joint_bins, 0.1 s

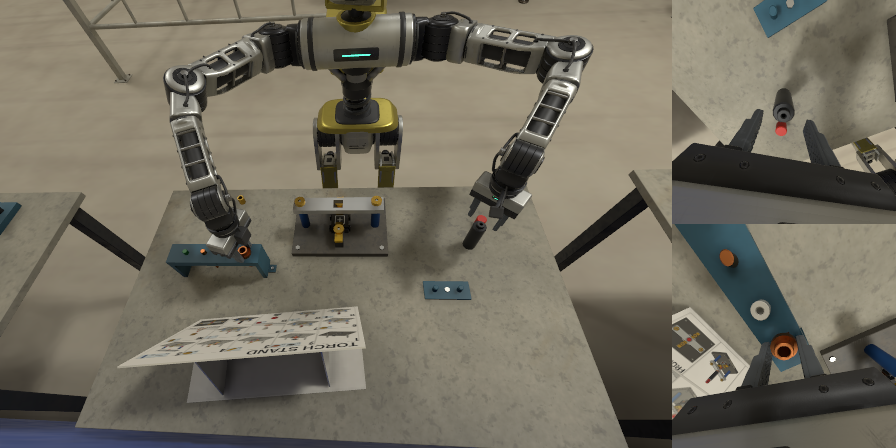R joints 100 37 -120 65 -72 72 129, 557 -296 113, 0 0 -100, -96 27 0, 35. L joints 100 58 -108 92 -85 80 -7, 474 324 138, 0 0 -100, -65 -76 0, 57. Torso joints 466. Base. Camera 915 9 800, -54 -8 -84, -4 100 -7

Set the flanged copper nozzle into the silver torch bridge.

132 129 129 130 129 132 128 0 128 128 128 128 128 128 128 132 128 128 128 128
